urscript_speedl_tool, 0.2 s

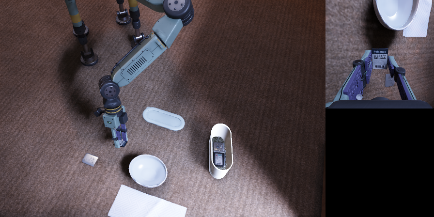R -192 934 466, 4 92 -39, -32 -36 -88, 33. Camera 1039, -1 83 55, 100 2 0

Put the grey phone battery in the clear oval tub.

speedl(in_tool([0.017, 0.006, -0.018, -0.11, 0.04, -0.04]), a=5)
rq_move(254)
